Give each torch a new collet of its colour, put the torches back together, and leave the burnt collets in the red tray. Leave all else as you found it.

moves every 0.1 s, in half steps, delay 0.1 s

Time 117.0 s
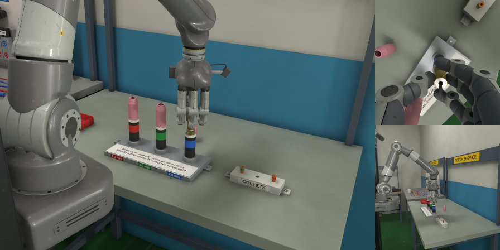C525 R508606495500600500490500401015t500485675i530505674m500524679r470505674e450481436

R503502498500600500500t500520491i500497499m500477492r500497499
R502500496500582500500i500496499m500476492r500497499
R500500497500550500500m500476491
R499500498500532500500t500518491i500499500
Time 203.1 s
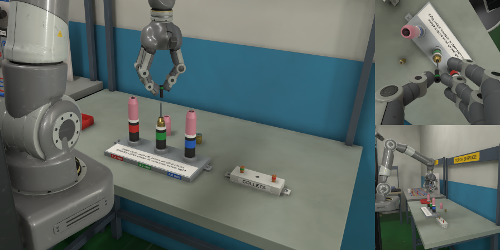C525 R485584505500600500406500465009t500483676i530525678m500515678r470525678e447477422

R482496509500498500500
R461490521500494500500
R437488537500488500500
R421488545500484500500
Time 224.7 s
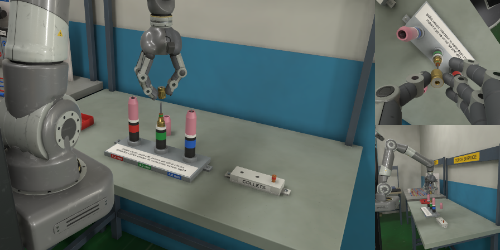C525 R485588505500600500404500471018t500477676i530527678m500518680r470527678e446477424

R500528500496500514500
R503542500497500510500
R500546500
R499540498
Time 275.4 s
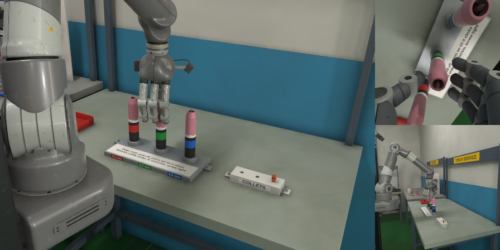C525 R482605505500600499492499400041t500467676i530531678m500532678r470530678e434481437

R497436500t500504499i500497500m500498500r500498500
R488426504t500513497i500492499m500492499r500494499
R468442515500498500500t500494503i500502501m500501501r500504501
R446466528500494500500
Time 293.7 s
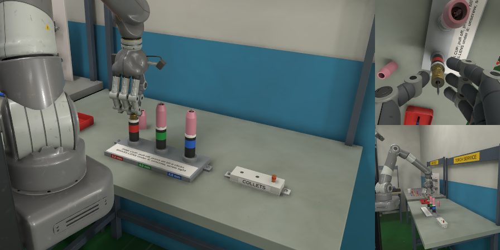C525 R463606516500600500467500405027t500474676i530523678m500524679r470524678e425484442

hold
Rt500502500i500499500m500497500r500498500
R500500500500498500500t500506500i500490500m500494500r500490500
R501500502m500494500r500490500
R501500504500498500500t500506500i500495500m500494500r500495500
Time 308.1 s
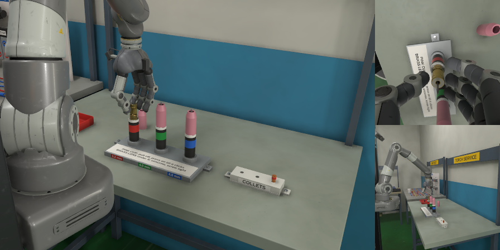C525 R463605516500600500574500567027t500474675i530524678m500524678r470523678e438481438

R500500500500600500500
R500500500500600500500
R500500500500600500500
R500500500500600500500
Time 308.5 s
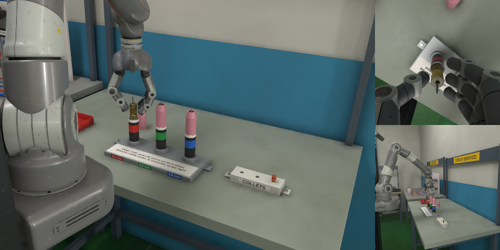C525 R463605516500600500600500496027t500474675i530524678m500524678r470523678e435482438

R500500500499600498500
R500500500499602498500e478504507
R500500500500604500500
R500500500500604500500
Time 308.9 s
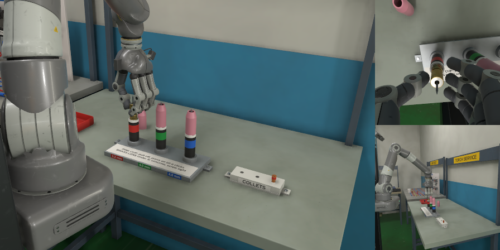C525 R463605516500600500575500434027t500474675i530524678m500524678r470523678e433482439

R502500499500604500500
R500500500500604500500
R500500500499604498500
R500500500499580498500
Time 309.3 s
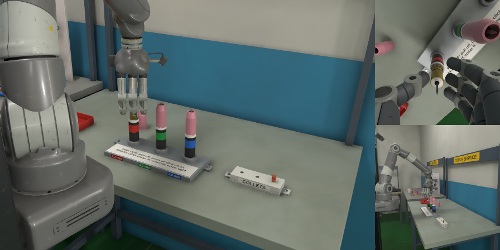C525 R463605516500600500504500400027t500474675i530524678m500524678r470523678e428483440

R500500500500538500500
hold
hold
hold
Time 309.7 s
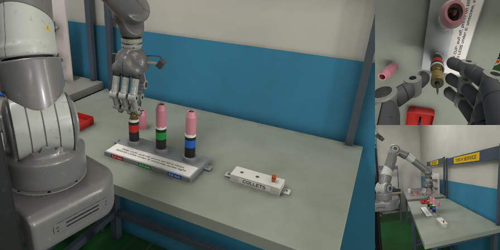C525 R463605516500600500468500405027t500474675i530524678m500524678r470523678e426483441

Rt500507500i500491500m500491500r500495500
Rt500511500i500490500m500489500
R500500503500498500500i500495500m500494500r500495500
Rt500498500i500496500m500500499r500495500
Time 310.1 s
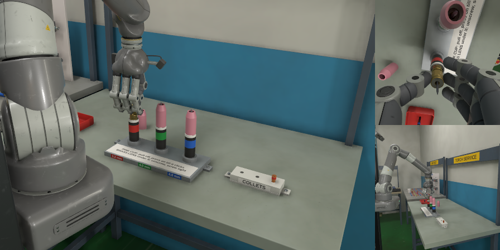C525 R463605516500600500468500405017t500479676i530516678m500520680r470519678e426484441

R501500504500498500500r500495500
R501500504500496500500t500509497i500496499m500492498r500497499
R499500506502486499500t500524491i500490496m500484495r500492496
R498500504502470499500t500534483i500484493m500477492r500486493
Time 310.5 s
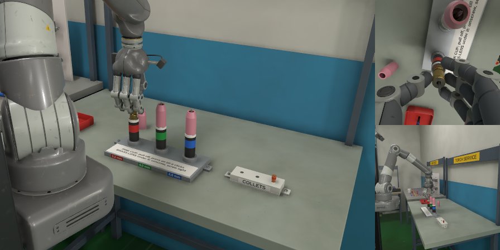C525 R463605517500600500474500404016t500483675i530511677m500522679r470513677e426484442

R498500501500438500500t500533481i500485492m500473489r500486493
R496500498500410500500t500529484i500491496m500471489r500491497
R496500495500398500500t500525487i500498500m500471489r500498500
R495498494500394500500t500522489i500502502m500471490r500502502
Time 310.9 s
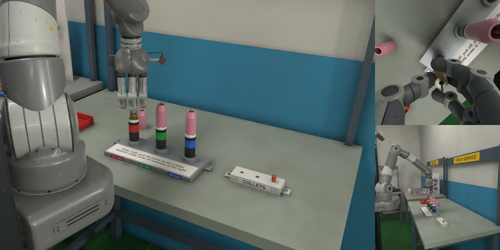C525 R462605518500600500524500403014t500486674i530497671m500524680r470500671e429483441

R498498494501392502500t500520491i500504502m500476492r500504502
R499500493501394502500t500517492i500504502m500477493r500504502
R499500493501396502500t500515493i500505502m500478493r500504502
R501500494500396500500t500513494m500479493r500504501
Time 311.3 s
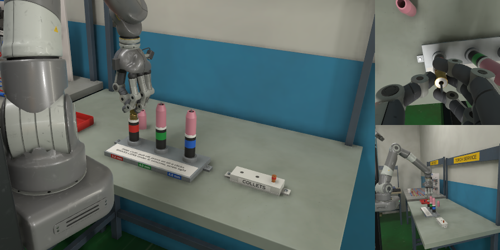C525 R462605517500600500587500450015t500486675i530501673m500524680r470504673e433482439

R502500493500398500500t500512495i500503501r500504501
R502500493501400502500t500512495i500502501m500478493e508496494
R503500495500400503500t500514494m500477492r500500501
R502500496500400500500i500499500r500499500
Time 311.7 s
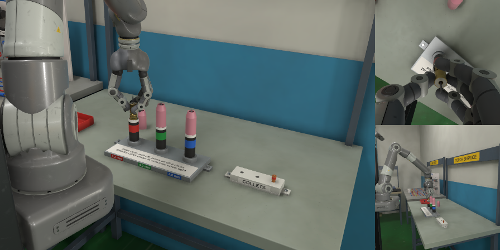C525 R462605516500600500594500535015t500485675i530505674m500524680r470508675e436481438

R503500498500400500500
R505500496498400501500
R503500498498400501500t500513494i500501500
R504500499500398500500t500512495m500478493r500501501
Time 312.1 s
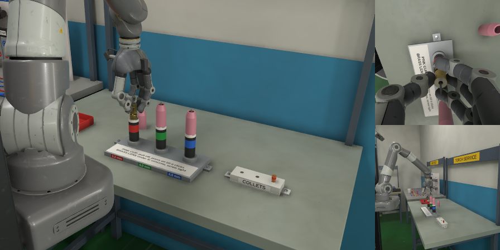C525 R462605515500600500544500590015t500485675i530504674m500524680r470507675e439481436

R504500499500400500500i500502501
R504500499498400501500r500501500
R504500502498400501500t500512495m500479493
R504500502500400500500t500511496m500481494
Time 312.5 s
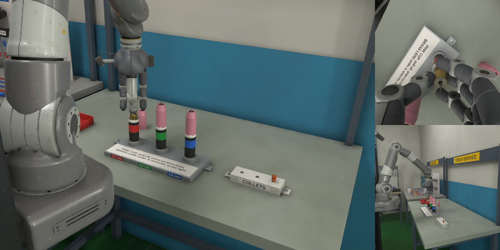C525 R463605515500600500477500597015t500485675i530505675m500523680r470508675e441480436

R502500503500400500500m500479493
R502500503498398501500i500501500
R502500503498400501500t500510495m500480493r500501500
R501500502500400500500t500510496m500482494r500501501
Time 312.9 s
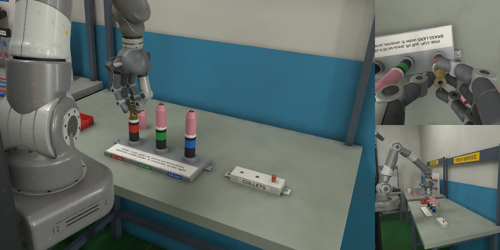C525 R464605516500600500411500546016t500484676i530506675m500523680r470509675e445481436

R500500503500400500500m500481494
R500500503500400500500t500513495i500499500m500479493r500499500e502502503
R500500503500400500500m500480493
R498500504500400500500t500512495
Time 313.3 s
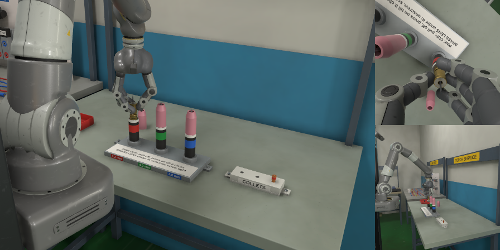C525 R464605516500600500402500480015t500484676i530506675m500523680r470509676e446481436

R498500501500430500500r500501500
R500500500502472499500
Rt500511496i500501501
R500500500500500500500t500510496
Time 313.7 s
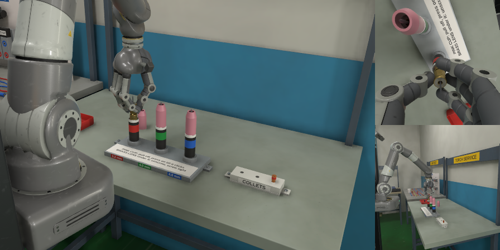C525 R464605517500600500418500443016t500484676i530505675m500523680r470509675e447481436

Ri500501500
Rt500509496m500483494
R499500498t500504499m500492498
Rt500499500m500501500
R498502497500502500500t500498500i500502500m500502500r500502500
R493502495t500498500i500503501m500503500r500504500
